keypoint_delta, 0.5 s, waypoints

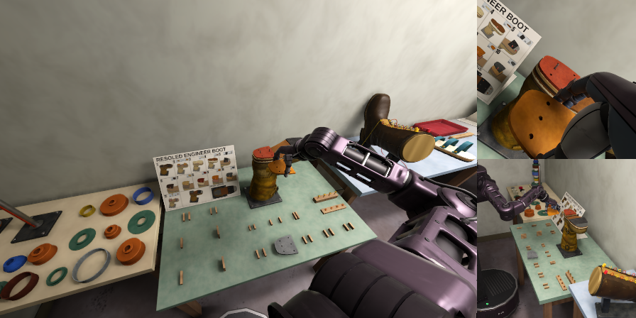R 157 404 427, -8 100 2, -26 -4 96, 67, tips 13 1 105, 20 79 106, 5 81 106, -8 36 47, -18 35 43. Base. Camera 752, 0 65 76, 100 0 0

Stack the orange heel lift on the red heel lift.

R453479607514497511524503483t500514500i500494501m501492500r500499501l500500500 B500500500
